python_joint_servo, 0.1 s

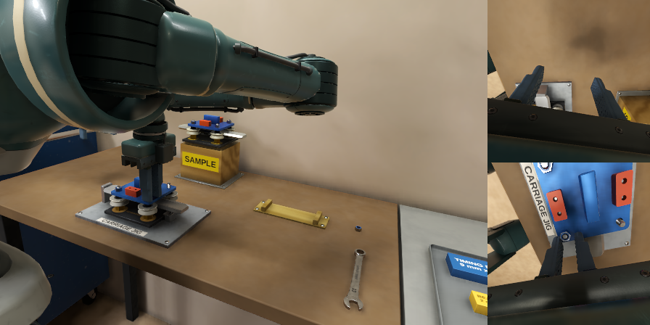R joints 81 29 -100 132 -105 85 14, 273 -69 82, 0 0 -100, 100 0 0, 19. L joints 99 53 -102 120 -88 83 -39, 386 200 152, 0 0 -100, 97 -26 0, 70. Torso joints 414. Base. Camera -208 -482 365, 87 38 -32, 41 -91 6
right.servo_j([1.417, 0.510, -1.743, 2.297, -1.831, 1.476, 0.240])
right.gripper.move(0.019)
left.servo_j([1.725, 0.930, -1.784, 2.099, -1.532, 1.447, -0.674])
left.gripper.move(0.070)
torso.move(0.414)
base.move(0.000, 0.000, 0.000)

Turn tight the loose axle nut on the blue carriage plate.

right.servo_j([1.426, 0.433, -1.747, 2.258, -1.825, 1.471, 0.281])
right.gripper.move(0.018)
left.servo_j([1.724, 0.929, -1.784, 2.098, -1.533, 1.447, -0.675])
